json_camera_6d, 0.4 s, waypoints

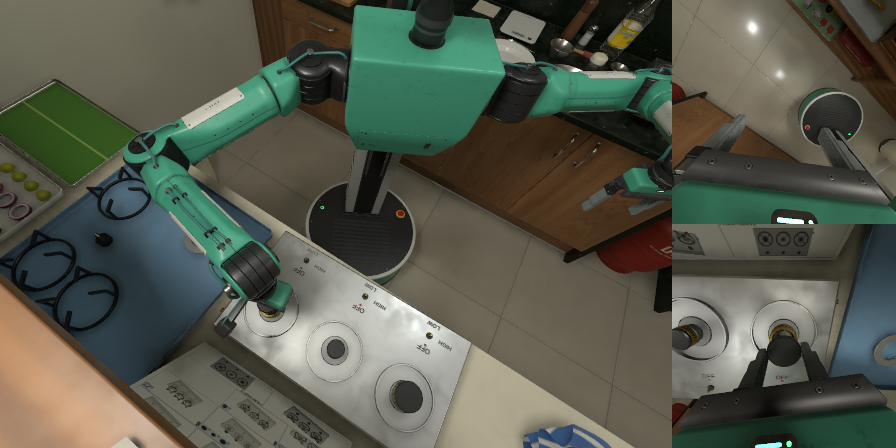R -151 170 669, -8 46 88, -94 -33 9, 49. L 670 -41 737, -7 46 89, -100 -8 -4, 110. Base. Camera 833, 7 -46 -89
{"right": {"position": [-0.151, 0.170, 0.669], "rotation": [-0.332, 0.824, -0.458, -0.940, -0.329, 0.088], "gripper": 0.049}, "left": {"position": [0.670, -0.041, 0.737], "rotation": [-0.055, 0.886, -0.461, -0.996, -0.080, -0.035], "gripper": 0.110}, "base": [0.000, 0.000, 0.000]}

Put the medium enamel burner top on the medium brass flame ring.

{"right": {"position": [-0.152, 0.183, 0.694], "rotation": [-0.333, 0.831, -0.446, -0.940, -0.328, 0.090], "gripper": 0.039}, "left": {"position": [0.670, -0.041, 0.737], "rotation": [-0.055, 0.886, -0.461, -0.996, -0.081, -0.036], "gripper": 0.110}, "base": [0.000, 0.000, 0.000]}
